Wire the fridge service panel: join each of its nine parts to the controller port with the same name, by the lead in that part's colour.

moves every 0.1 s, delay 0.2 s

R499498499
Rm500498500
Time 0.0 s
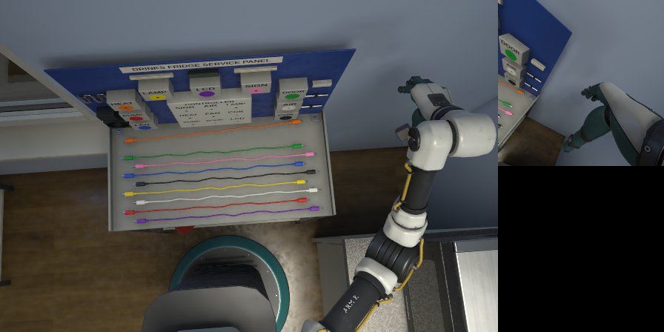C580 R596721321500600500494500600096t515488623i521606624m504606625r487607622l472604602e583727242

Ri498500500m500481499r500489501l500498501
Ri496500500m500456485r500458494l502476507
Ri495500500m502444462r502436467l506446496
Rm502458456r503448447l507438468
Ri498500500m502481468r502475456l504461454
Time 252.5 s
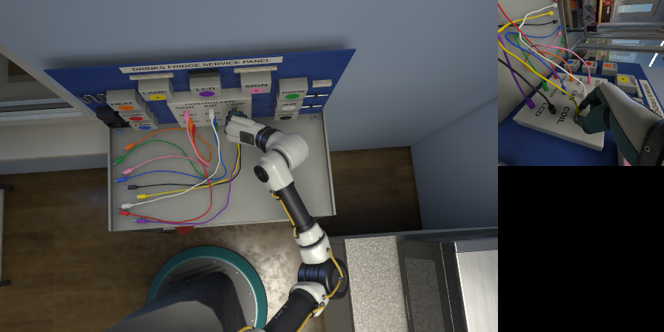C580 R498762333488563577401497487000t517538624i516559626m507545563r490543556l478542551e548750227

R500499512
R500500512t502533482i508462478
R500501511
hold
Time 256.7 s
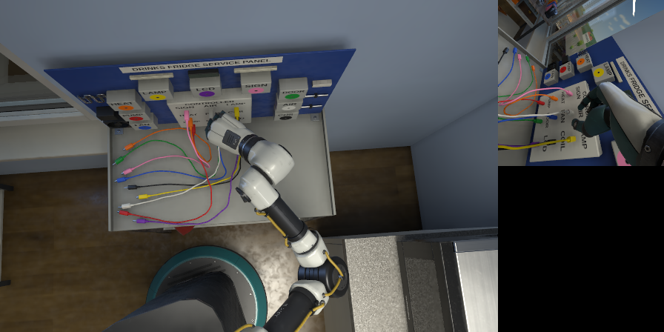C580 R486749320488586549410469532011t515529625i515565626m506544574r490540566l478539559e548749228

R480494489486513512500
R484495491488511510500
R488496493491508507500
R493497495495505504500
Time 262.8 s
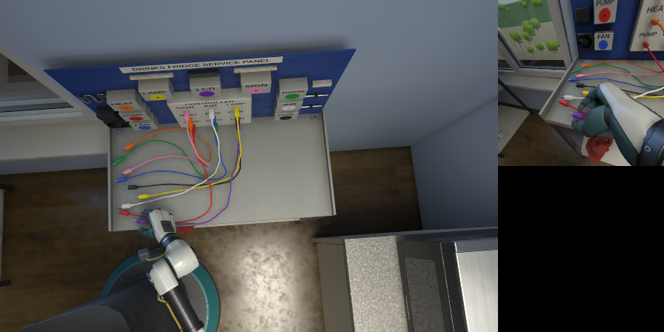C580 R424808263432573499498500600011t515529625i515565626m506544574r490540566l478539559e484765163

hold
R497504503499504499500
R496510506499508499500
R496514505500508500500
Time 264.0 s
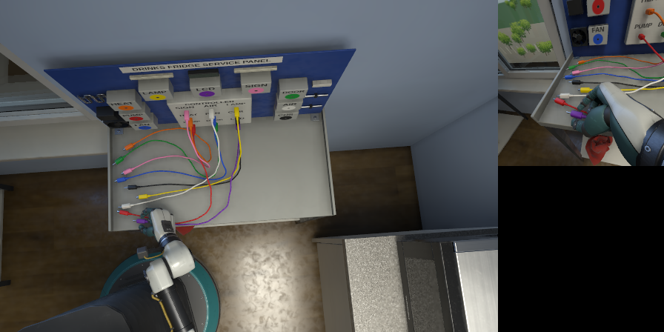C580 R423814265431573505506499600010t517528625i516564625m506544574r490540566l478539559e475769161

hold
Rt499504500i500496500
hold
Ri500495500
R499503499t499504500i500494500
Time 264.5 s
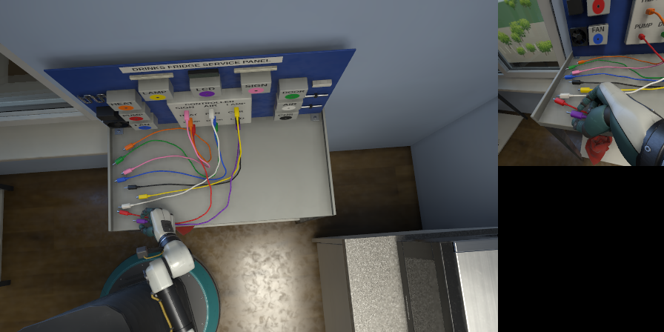C580 R423814265432573505506500600008t516531624i516563626m506544574r490540566l478539559e475769161

Rt499504500i500494500
Rt499504500i501493499
hold
Rt500509497i502488496m500500498r500501498l501500499
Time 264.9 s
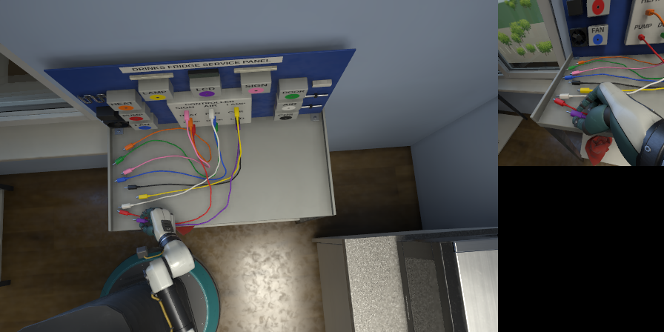C580 R423814265432573505506499600003t516534624i516560626m506544574r490540566l478539559e475769161

Rt500514495i502483494m500500497r500500497l501500497
Rt501516494i503481493m500500497
Rm500500497r500500497
Rm500500497r500500497l501501498
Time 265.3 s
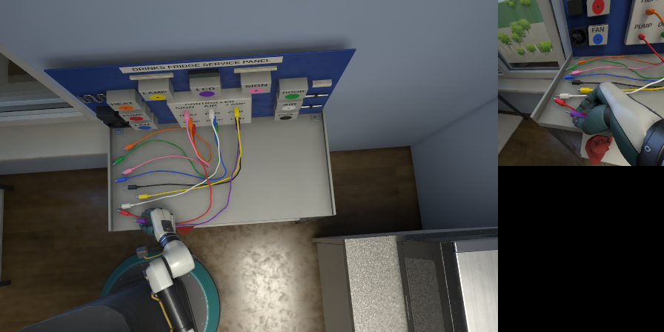C580 R423814265432573505506499600001t516535624i516558626m506544573r490540565l479539558e475769161

R499499500t500515495m500500497r500500497l501501498
R499492500499501499500m500500497r500500497l500501498
R501483504500504499500
R504472510501508498500t501510497i500487495m500500497r500500497l500500498
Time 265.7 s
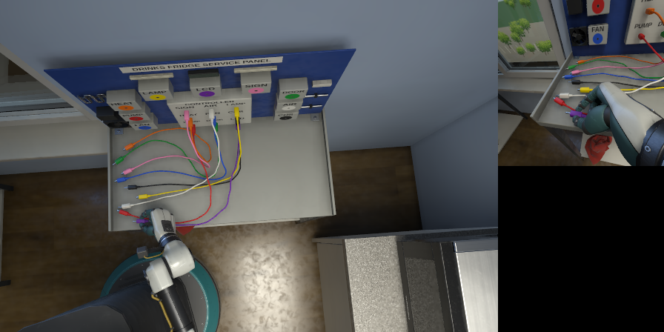C580 R423814265432573504506500600000t516535624i518557626m506544569r490540561l479540555e475769161

R509463518502511497500t501506498i499491497m500500497r500501497l500501498
R513456526503514497500r500501498
R517453532503517496500t501508498i501490497m500501498r499502499
R520450537503518496500t501511497i502489496
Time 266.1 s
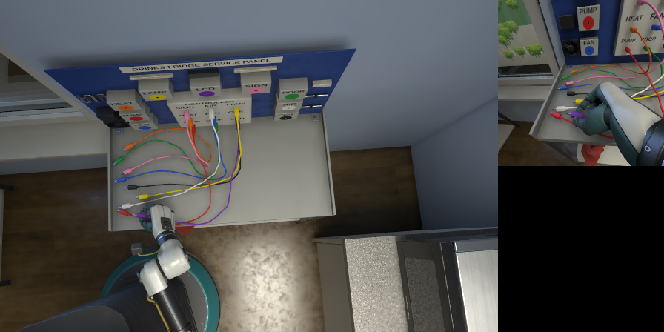C580 R426803270435575513518498598002t515534624i516557626m507544565r490540558l479541552e475769161

R523448539504519496500t501512497i502488496r499501499l500500499
R525448539504519496500t501514496i502486495m500500499r500501499
R526448537504519496500t502515495i503485494
R528447536505520496500t502516495i503484494r500501499
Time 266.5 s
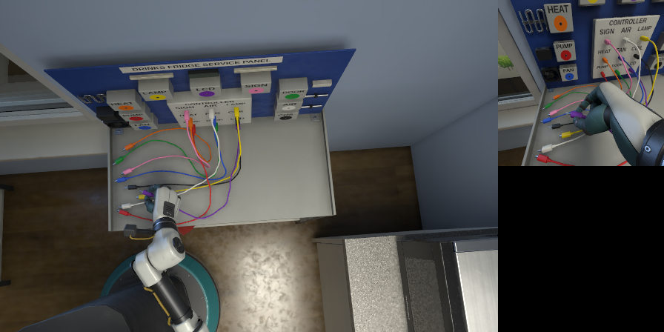C580 R435783285444577532541492591002t514534624i516557626m507545564r490542557l478541552e478771172

R530447533505520496500l500501500
R532447530504521497500
R534448528504522497500
R536450526504524497500
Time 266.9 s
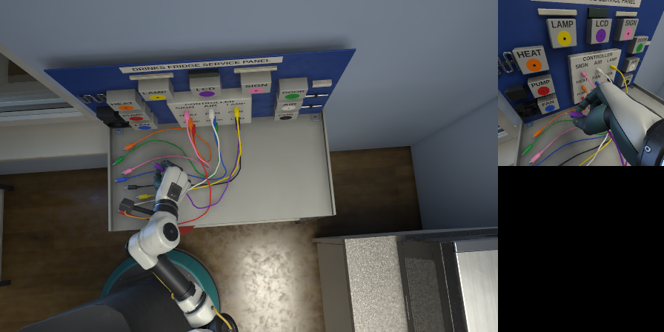C580 R446766298457577548561486578001t514534624i517556626m507545563r490543556l478541551e482770190

R537455524504525497500
R536461523503527498500
R533468523503527499500
R529475523502527500500
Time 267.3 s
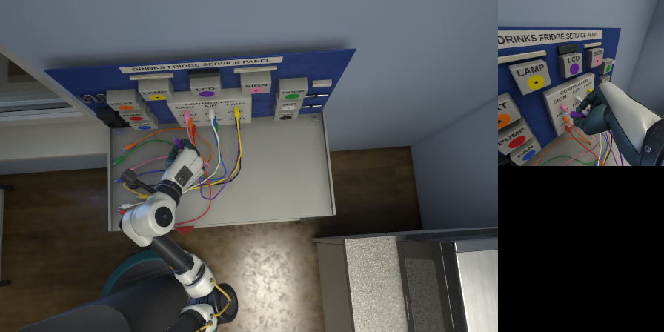C580 R464744310480574564584479551001t514534624i517557626m507545563r490543556l478542551e482766210

R524481523501526500500
R516486521501523500500
R510490519501519500500
R505493516501516500500t502514496i502486495
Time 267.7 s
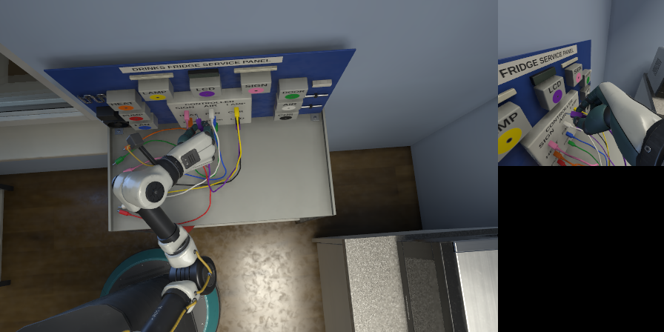C580 R476735318501572569595479521001t514534624i517557626m507545563r490543556l478542551e468764227

R502496513500511499500t502509498i501490497
R499498510t502508498i501492497
R499498507m500500501r500500501l501499501
R499498504
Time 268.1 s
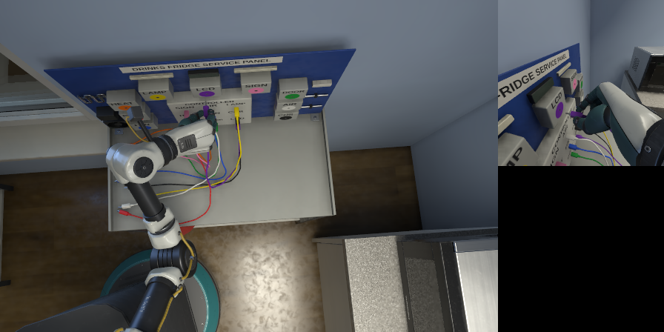C580 R479733326517572567598478498002t515534625i517557626m507545563r490543556l478542551e457761237

hold
hold
R499498499
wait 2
R499498499
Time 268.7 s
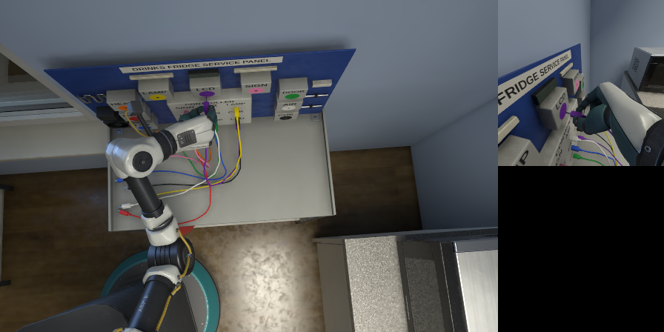C580 R479733328517572567598478498002t515534625i517557626m507545564r490543557l478541552e455760239

Rt501510497i501490497m500500501
R500497501498501500500t501512496i501488496m500499500
R500496503496502500500m500500499r500500499l500500499
R500496504497502500500
R499498505i502487496
R499498505
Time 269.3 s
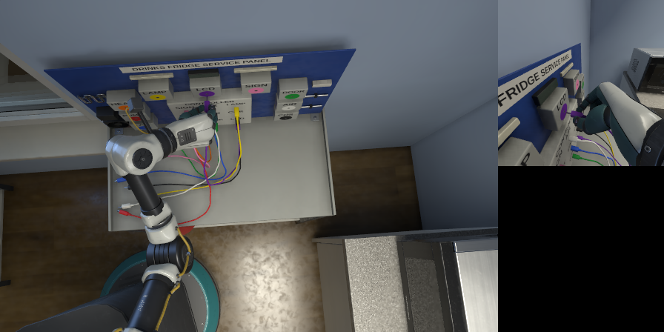C580 R480732329518574565598478497001t515535624i516557626m507544564r490543557l478541552e454758241

R499498506t502512496i502486495m500500499l500501500
R499499505t504514496i503484494
Rt505516495i503481493
Rt506519494i504480492
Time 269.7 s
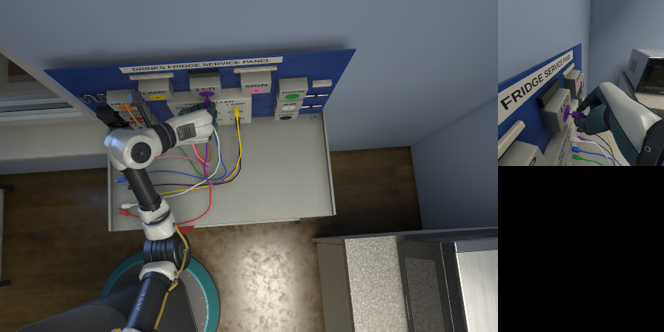C580 R480732330519574564598478496001t512535624i516557626m507545563r490543556l478541551e453757243

R498500504500500500500t506521492i504478490
Rt507523491i504476489
Rt504516493
R499498499r500501499
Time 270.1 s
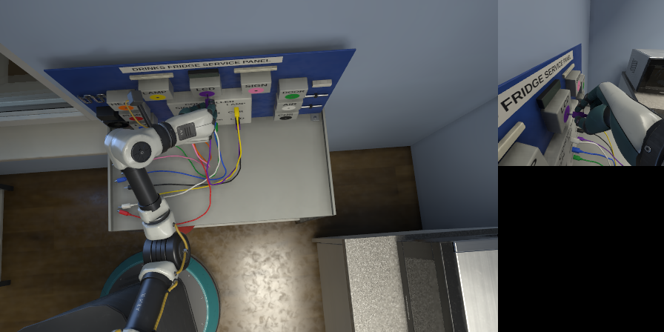C580 R480732330519574564598478496000t512537624i520557626m507545563r490543556l478542551e453757243

Rt504498503i499502502m500499512r500498510l501497509
Rt505499503
Rt505500502l501498507
Rt504505499i501495499r500500502
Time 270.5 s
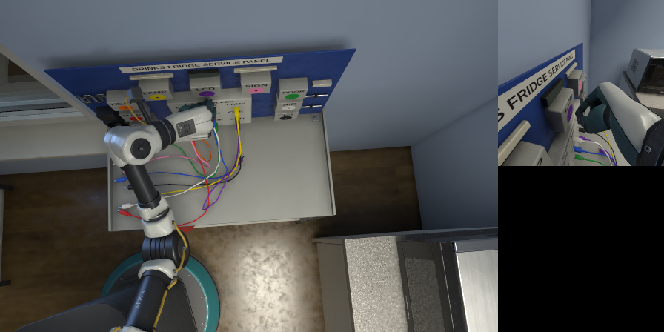C580 R479732332519575564598478496000t510543622i517549623m507545563r490543556l478542551e453757243

Rt504515495i503485495m500500498r500500498l500500498
Rt502505498i501494498m500500497r500500497l501500497
Rt502503500i499499500m500500497r500500497
Rt502502500i498502501m500500498l500501499
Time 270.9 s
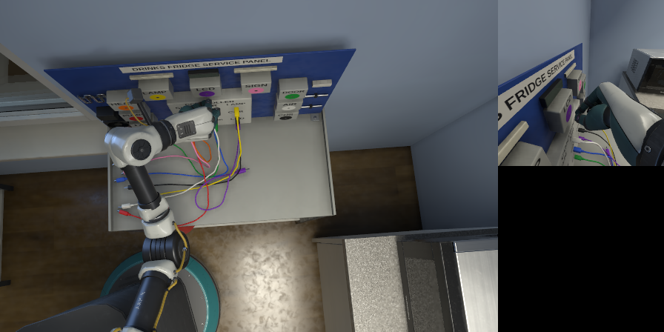C580 R480732332519574564598478496000t513541624i518550625m507544574r490541565l479539559e453757243

Rt502504499i500501500m499500500r500500501l500500501
Rt502506498i501496499r500500501l500500501
Rt502505498i501497499
Rt502503499i499500500m500500501
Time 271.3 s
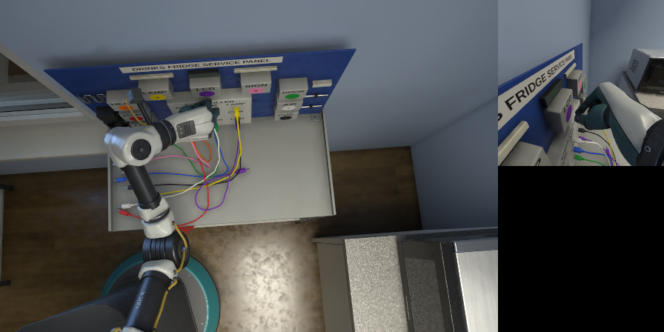C580 R480732332519574564598478496000t513540625i517551626m506544571r490541563l479540557e453757243

Rt502505499i500499500
Rt502504499r500500501
Rt502506498i501496498m500500499r500500499l500500499
Ri501495498m500500498r500500498
R499499493t502504499i501497499
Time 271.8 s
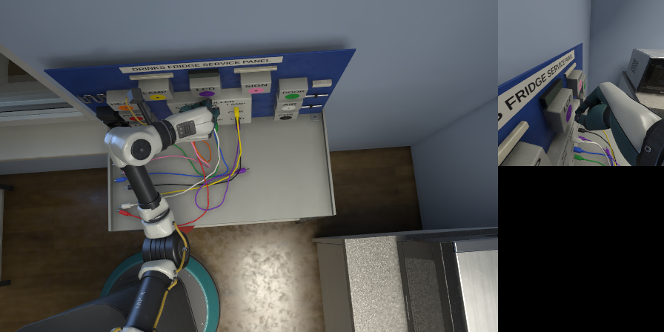C580 R480732332519574564598478496000t513541625i517552626m506544572r490540564l479539558e453757243

R500500484t501496500i499504501m500500501r500500501l500500501
R499505473501500501500t501489500i498512500m500500503r500500502l500500502
R496515464502499503500t501487500i498514500m500500504
R492527457502499505500i499510500r500500502l500500502
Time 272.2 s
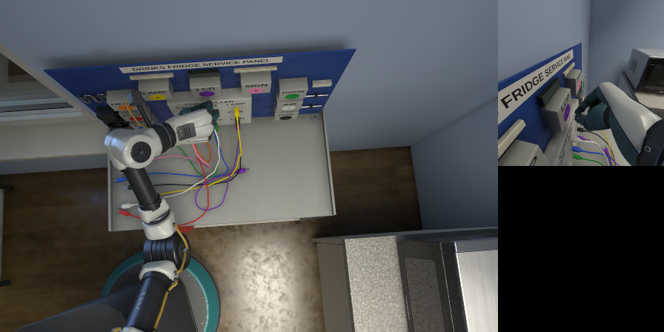C580 R480733329519574564598478496000t513541624i518553626m506544571r490540562l479539557e454758242

R489537452501500506500i499505500r500500502
R488544451500500507500
R487548452498500508500
R488550455496501510500
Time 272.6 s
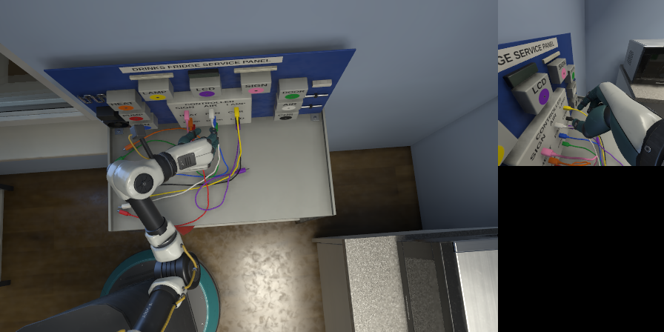C580 R477742314514574566599484497011t514529624i516565626m506544575r490540565l478539559e459767227

R489551459494502512500
R489555464491503514500t500501500
R489559470488504516500
R489561478486505517500
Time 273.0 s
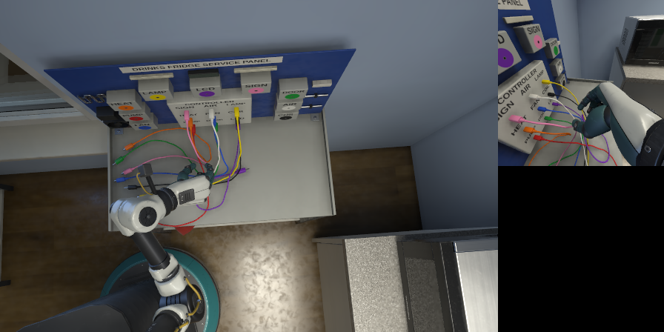C580 R473760298506577564600495496011t514528624i515565626m506544575r490540566l478539560e461776205

R489560486485506517500
R490554494485506516500
R493545499486505513500
R495531502489504510500
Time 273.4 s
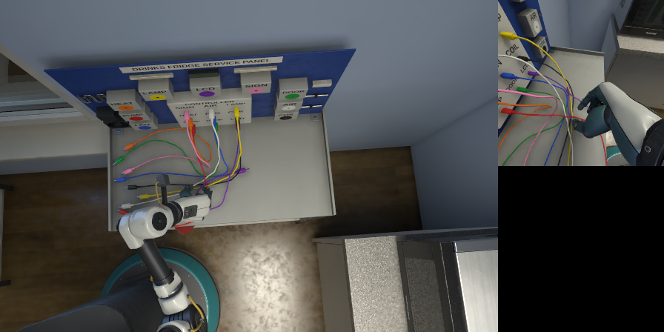C580 R468787286490587549598518488011t514529624i515565626m506544575r490540566l478539560e462777195

R496521502492503507500
R497511502495502504500
R498505501497501502500
R499501501
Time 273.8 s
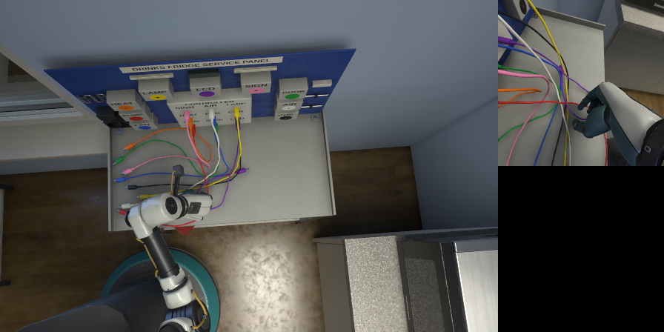C580 R465803285479591536593530478011t514529624i515565626m506544575r490540566l478539560e464776198

R499500500t501500500
hold
hold
hold
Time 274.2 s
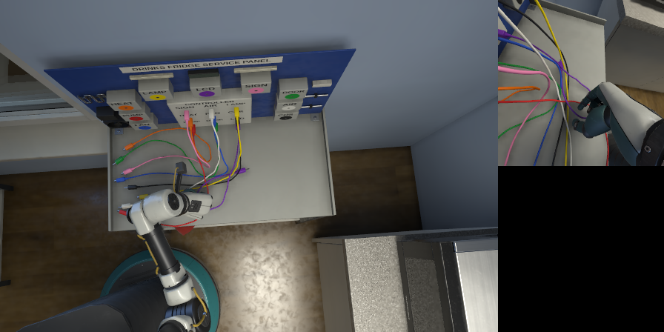C580 R465804285478591534592531476011t515529624i515565626m506544575r490540566l478539560e464776199

hold
hold
R500498499
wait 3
R499489500
R499481500499498499500
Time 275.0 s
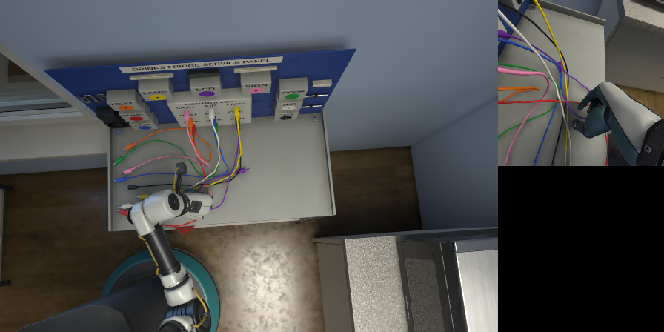C580 R465804285478591534592531477011t515529624i515565626m506544575r490540566l478539560e464776199

R499478500499490496500
R499484499499480492500
R500487499499470487500
R500489498499464483500
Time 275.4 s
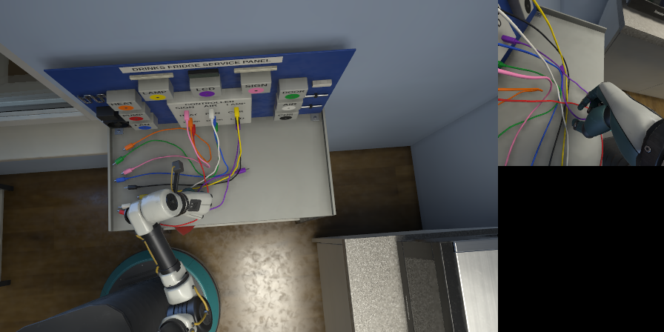C580 R466798285478593531595528484011t515529624i515565626m506544575r490540566l478539560e465776201

R500490497498460481500
R499492496498460481500
R498494496498460480500
R497496496498461480500
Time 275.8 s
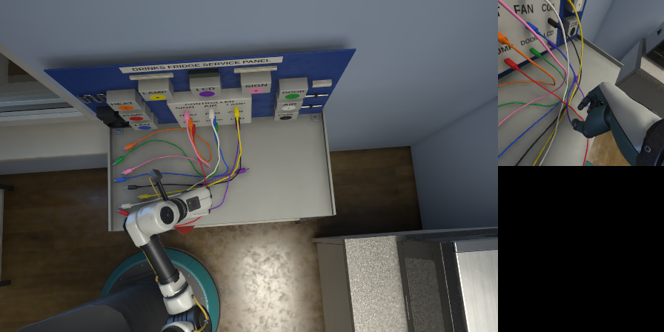C580 R466795284487597520595506532011t515529624i515565626m506544575r490540566l478539560e465776194

R496497495498461480500
R495498495499460480500
R494499496499461480500
R493500496499461479500
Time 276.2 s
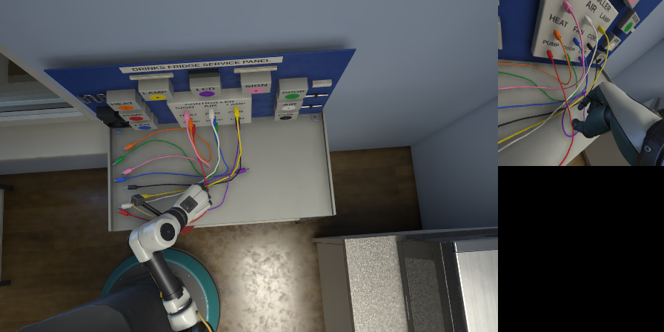C580 R466793282505599515563485576011t515529624i515565626m506544575r490540566l478539560e468776184

R492502497499461479500
R492504498500461479500
R493505499500461479500
R493506499500461479500
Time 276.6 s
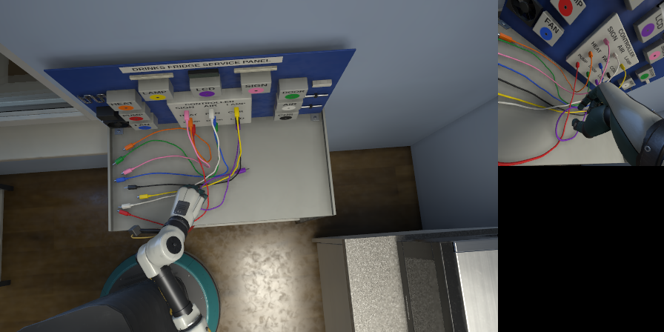C580 R465794281524595521509476597011t515529624i515565626m506544575r490540566l478539560e476772175

R493507500500461479500
R494509501501462479500
R496510502502462479500
R498511501502463480500
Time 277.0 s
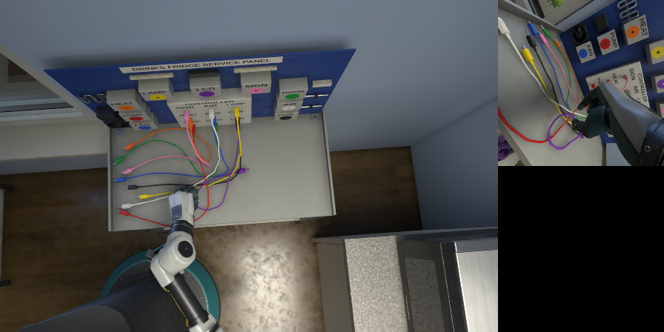C580 R463796281535585538452482586011t515529624i515565626m506544575r490540566l478539560e488764170

R500510501502467482500
R501509501502473486500
R501507501502480490500
R500504500501486493500
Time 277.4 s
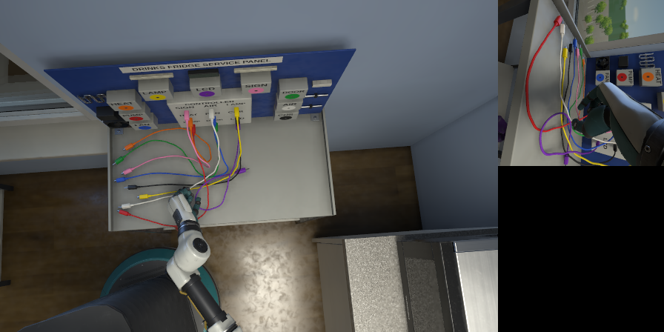C580 R463800282534575558415497553011t515529624i515565626m506544575r490540566l478539560e501754172

R499502500501492496500
R499500501500497498500
hold
R499499501
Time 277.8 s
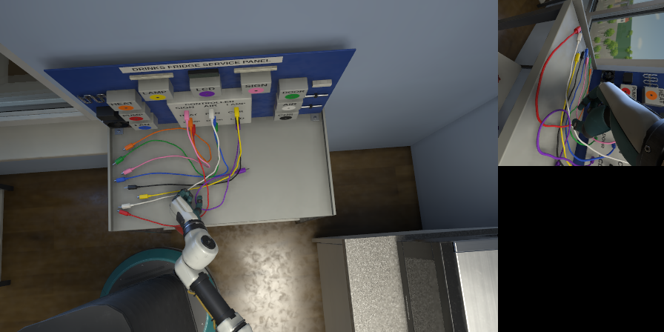C580 R463802282529571565407504537011t515529624i515565626m506544575r490540566l478539560e506749175

hold
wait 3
R498500501
hold
hold
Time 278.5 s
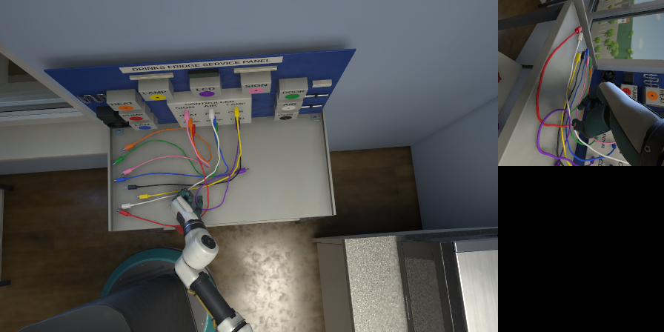C580 R463802282530571564407505537011t515529624i515565626m506544575r490540566l478539560e507748175

hold
R500505502500499499500
R501512503
R501516504
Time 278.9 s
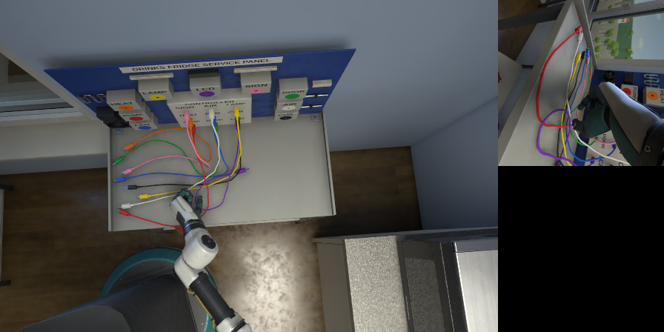C580 R463803282530571564407505537011t515529624i515565626m506544575r490540566l478539560e506749175

R500515503
R499511503
R499507502
R499503501
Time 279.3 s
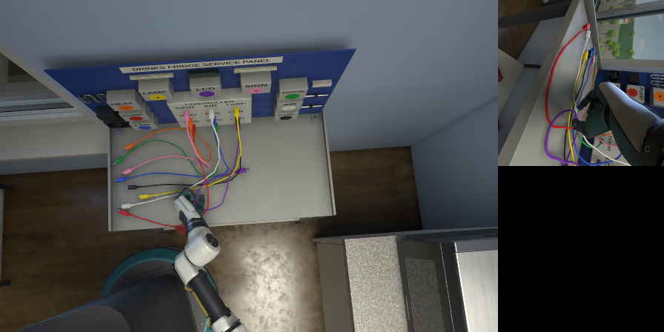C580 R464809284530570565407505537011t515529624i515565626m506544575r490540566l478539560e501754174

hold
hold
Rt500504500i500495500
hold
Rt500504500i500495500
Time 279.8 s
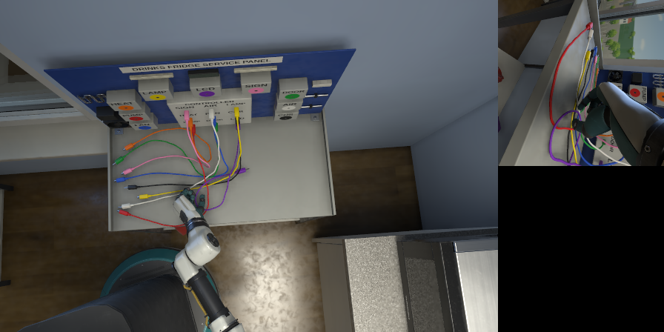C580 R464810284530570565407505537011t515529624i515565626m506544575r490540566l478539560e500756173

Rt500504500i501495500
Rt500504500i501495500
Ri501495500
Rt499504500i500495500
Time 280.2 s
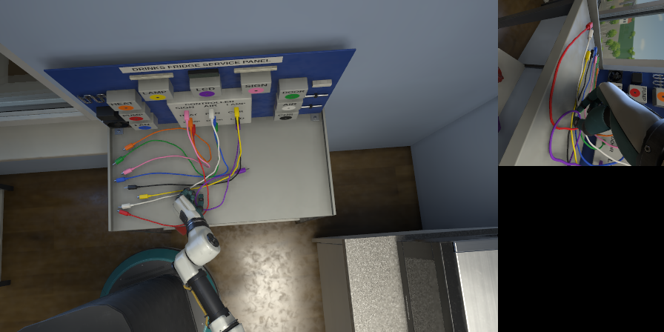C580 R464810284530570565407505537002t515534624i516559626m506544575r490540566l478539560e500756173

Rt499504500i500495499
Rt500504500i501494499
Rt500505500i501494498
Rt500505500i501494498
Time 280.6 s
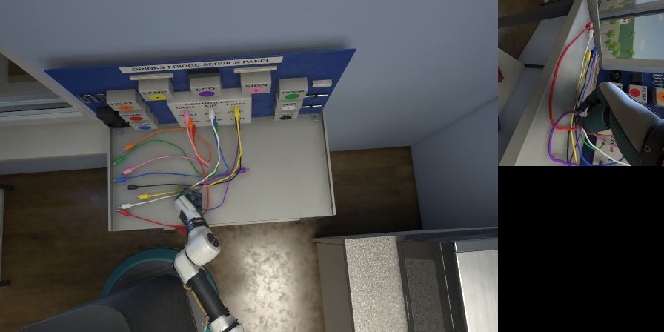C580 R464810284530570565407505537000t515538624i516554626m506544575r490540566l478539560e500756173

Rt500507500i501494498
Rt500506498i501494498
Rt501513495i502486495m500500497r500500498l501500498
Rt502520491i504478491r500500497
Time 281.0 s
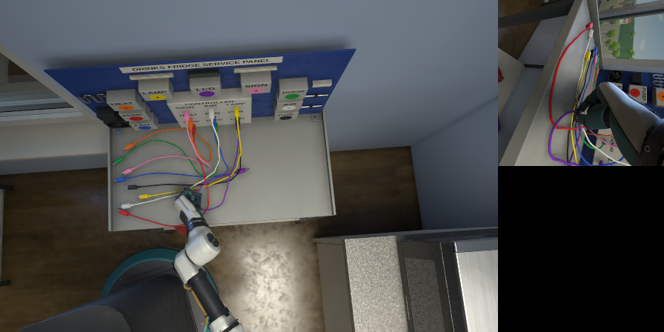C580 R464810284530570565407505537000t515540626i517554626m506544575r490540566l478539560e500756173

Rt502522490i504477490m500500497l501500497
Rm500500497r500500497
Rm500500497r500500497l501500497
Rm500500497
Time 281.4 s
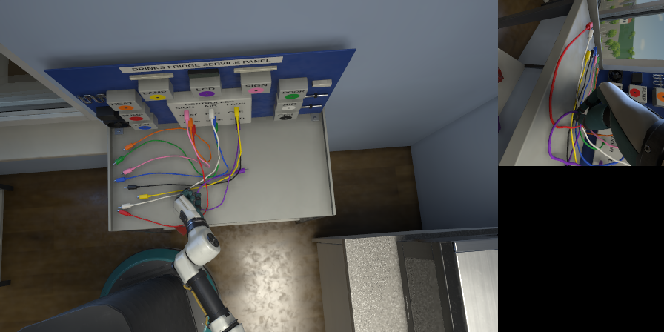C580 R464810284530570565407505537000t515542624i517551625m506544571r490540563l479539557e500756173

Rm500500497r500500497l500500498
Rm500500497l500500498
R497498500m501500497r500501497l500500498
R494496499500502500500m501500497l500501498
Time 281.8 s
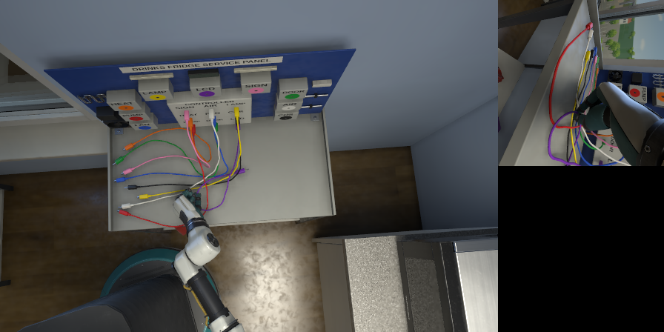C580 R464810284530570565407505537000t516541624i517551625m506544567r490540560l479539554e500756173

R489491496500504500500m500500497r500501498
R485485494500506500500m500501498r499501498l500501499
R483479492500509500500l500501499
R483472491501512500500m500501499r499501499
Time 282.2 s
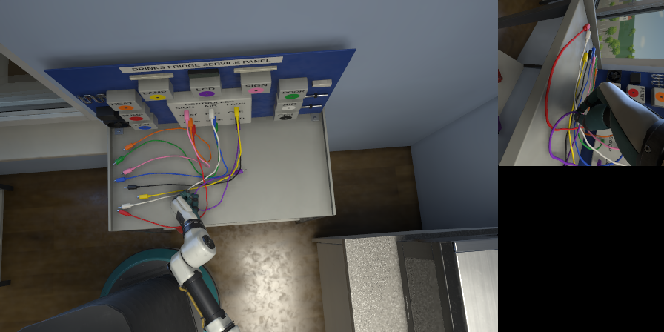C580 R462809283531570564408505539000t516541624i517551625m507544564r491541558l479540552e497757172

R486467491503514500500r500502499l500501499
R491464493506514500500
R496464494509514500500
R500464496510514500500
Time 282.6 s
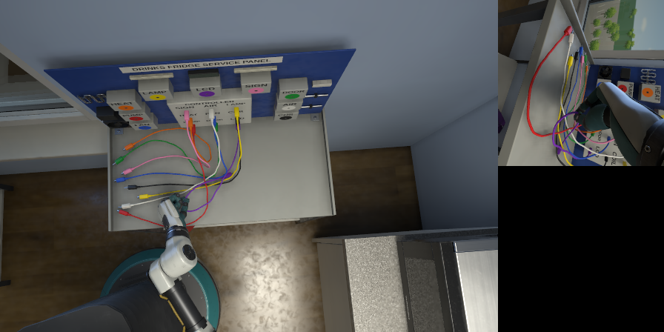C580 R456797279541569559416504554000t516541624i517551625m506545563r490543556l478541551e487764166

R506467496510515499500
R513471497510516497500
R520476498509517495500
R523481499508517493500
